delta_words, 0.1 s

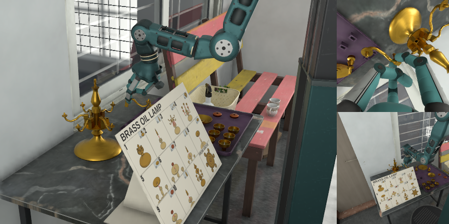R -110 548 1368, -44 90 5, -90 -44 -5, 21, tips 0 29 106, 12 7 151, -11 6 151. Base. Camera 718, 1 40 92, 100 -3 0

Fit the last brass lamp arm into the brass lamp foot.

R left 49 up 4 near 34 ccw 8 tipright 4 close 15t500500500i482490489m518489488 B500500500
